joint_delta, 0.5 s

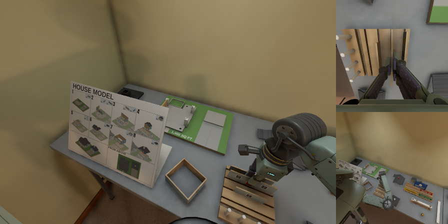R joints 90 95 -78 134 -78 95 -45, 539 -132 829, 0 0 -100, 100 0 0, 3. Torso joints 579. Base. Camera 232 35 1316, 67 31 -67, 42 -91 0

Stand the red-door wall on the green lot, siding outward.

R312580545432585499637497 B500500500
